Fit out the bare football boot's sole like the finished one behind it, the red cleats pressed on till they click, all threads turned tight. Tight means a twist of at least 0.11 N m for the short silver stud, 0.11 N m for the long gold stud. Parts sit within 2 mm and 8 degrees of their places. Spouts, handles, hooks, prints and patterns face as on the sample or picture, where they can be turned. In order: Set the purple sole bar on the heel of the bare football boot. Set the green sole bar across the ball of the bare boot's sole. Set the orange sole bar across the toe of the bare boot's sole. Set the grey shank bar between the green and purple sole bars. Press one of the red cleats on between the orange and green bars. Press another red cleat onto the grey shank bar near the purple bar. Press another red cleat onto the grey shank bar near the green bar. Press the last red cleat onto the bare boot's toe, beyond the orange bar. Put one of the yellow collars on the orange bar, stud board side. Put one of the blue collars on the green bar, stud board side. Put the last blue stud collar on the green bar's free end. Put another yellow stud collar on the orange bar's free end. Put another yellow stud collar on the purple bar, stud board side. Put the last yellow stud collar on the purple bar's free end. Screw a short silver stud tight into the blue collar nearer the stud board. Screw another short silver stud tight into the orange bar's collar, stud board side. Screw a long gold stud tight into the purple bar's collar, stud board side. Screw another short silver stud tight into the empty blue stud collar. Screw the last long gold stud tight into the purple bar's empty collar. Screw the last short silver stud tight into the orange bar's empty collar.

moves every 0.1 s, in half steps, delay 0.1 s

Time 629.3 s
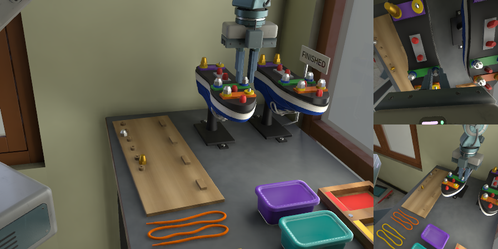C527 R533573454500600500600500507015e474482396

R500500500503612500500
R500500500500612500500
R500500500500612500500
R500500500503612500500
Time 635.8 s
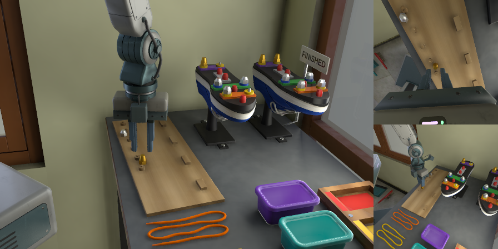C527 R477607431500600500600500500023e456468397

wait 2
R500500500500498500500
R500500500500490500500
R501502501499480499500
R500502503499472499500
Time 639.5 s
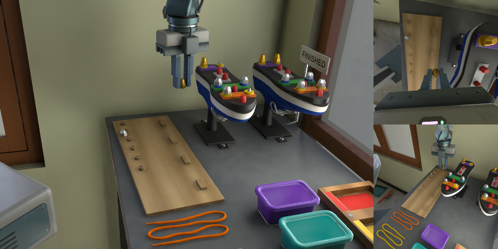C527 R499577459500600500586500550017e462471394

R562456576500486497500
R561460574501486499500
R557468567501488499500
R551476559501490499500
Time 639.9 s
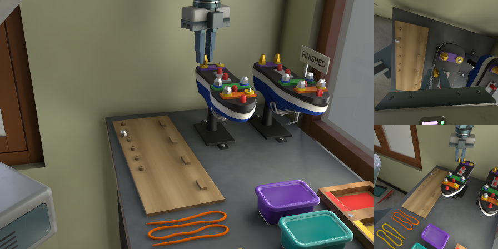C527 R512567475500600500580500560017e468482403

R538484549501492499500
R531494537500494500500
R519504521500496500500
R508510509
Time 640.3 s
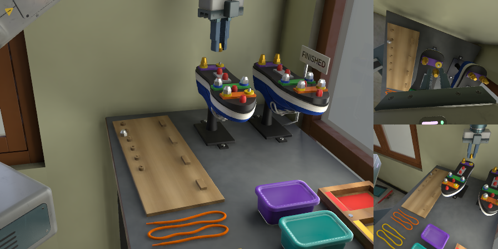C527 R521564486500600500576500565017e472495413

R501504501
hold
hold
R500500500
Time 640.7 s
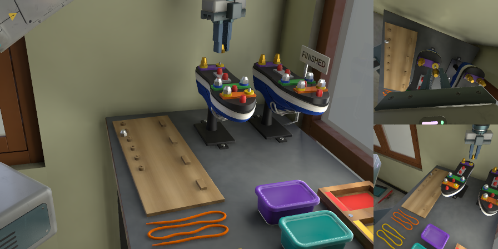C527 R522565487500600500576500565017e473498414

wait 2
R500502500
R499506499
R499510499
R499512499
R499512499
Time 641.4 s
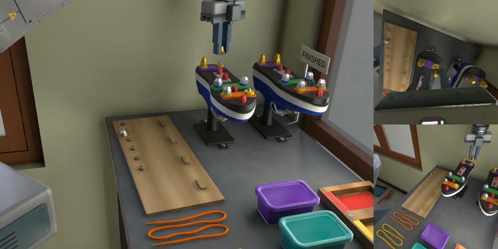C527 R522567487500600500576500565017e473498414

R499512499
R500510500
R500512500
R500512500
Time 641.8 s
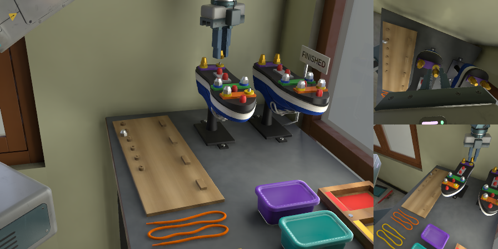C527 R522569487500600500576500565017e473498414

R500512500
R500510500
R500510500
R500510500
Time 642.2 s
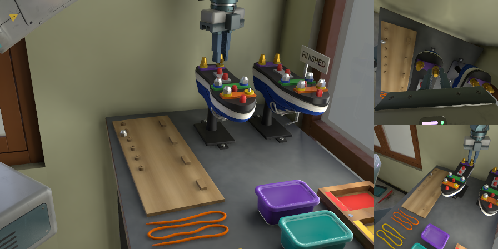C527 R522572487500600500576500565017e473499414

hold
hold
R500502500500532500500
R500502500500568500500
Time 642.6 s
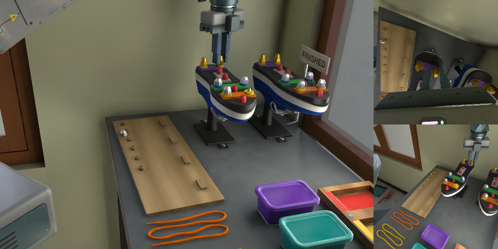C527 R522572487500600500578500563017e474499414

R500502500501592499500
R500502500503606500500
R500502500501612501500
R500502500501612501500
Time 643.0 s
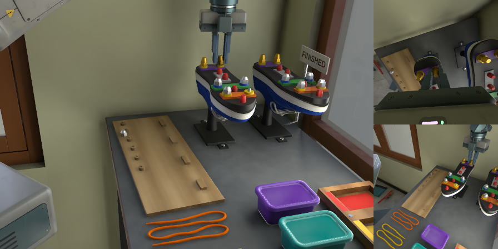C527 R522573487500600500600500498015e471498416

R500502500501612501500
R500502500501612501500
R500502500500612500500
R500502500500612500500
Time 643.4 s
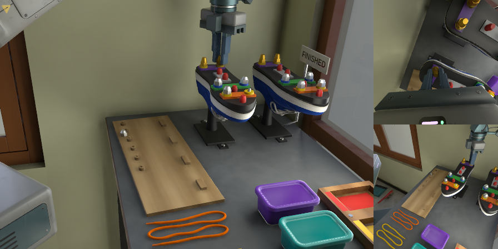C527 R522573487500600500565500424015e468498419

R501502501503612500500
R501502501503612500500
R501502501501612501500
R501502501501612501500
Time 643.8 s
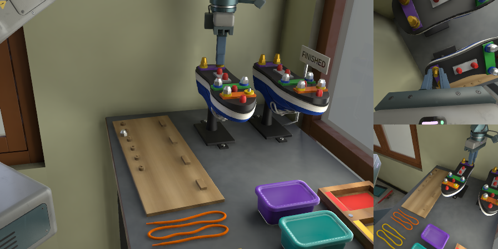C527 R522573487500600500488500401015e465498421

R501502501503612500500
R501502501503612500500
R500502500503612500500
R500502500501610499500e491498505
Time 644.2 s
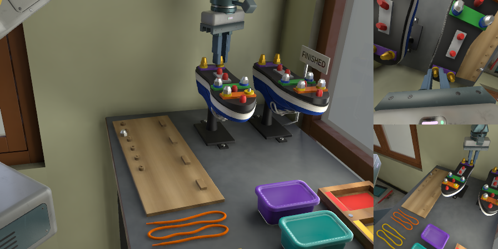C527 R522573487499600500419500442015e462498424

R501502499500598500500
R501502499501578501500
R501502499501544499500
R500502500501516499500
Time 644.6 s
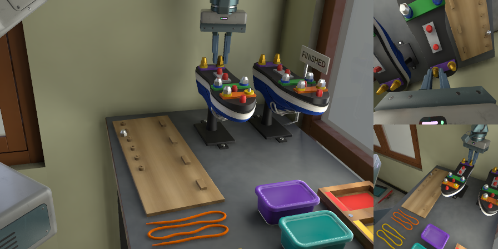C527 R522573487500600501400500503015e461499425

hold
hold
R500500500500472500512
R500500500499442499500
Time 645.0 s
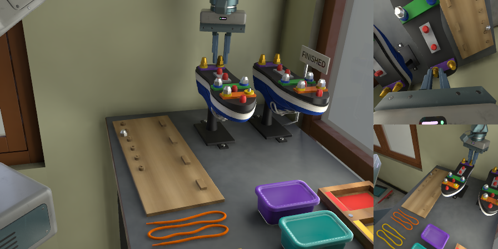C527 R522573487500600501400500505015e460498425

R500498500499416499500
R500496500500398500500
R501498499500390500500
R501498499499388499500
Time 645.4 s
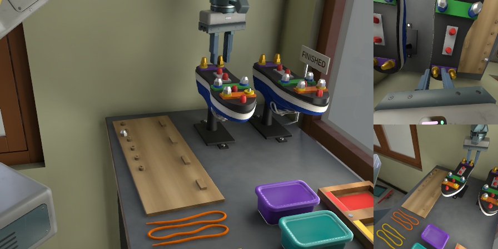C527 R522573487500600501418500443027e462498424

R500498500499388499500
R500500500497388500500
R500500500497388500500
R500500500499388499500
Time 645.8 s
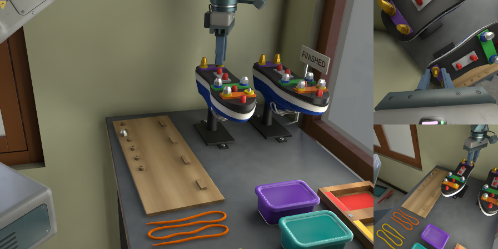C527 R522572487500600500488500401027e465497421

R500500500500388500500
R500500500499388501500
R500500500497388500500
R500500500499388499500
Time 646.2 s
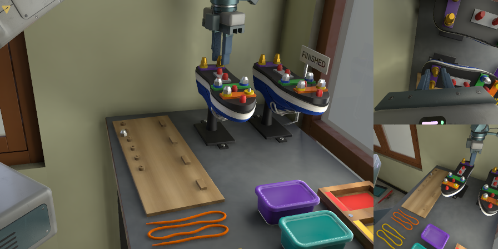C527 R522572487500600500565500424027e468498419

R500500500499388499500
R500500500499388499500
R500502500499388499500
R500500500499388499500
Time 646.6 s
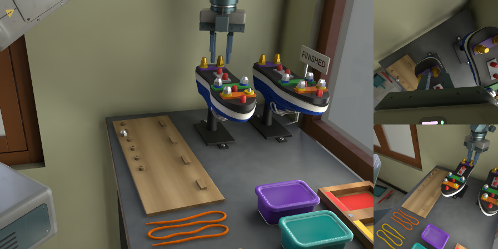C527 R522572487501600500600499497027e471498417

R501500499497388500500
R500500500497388500500
R500500500500388500500
R499500499500388500500
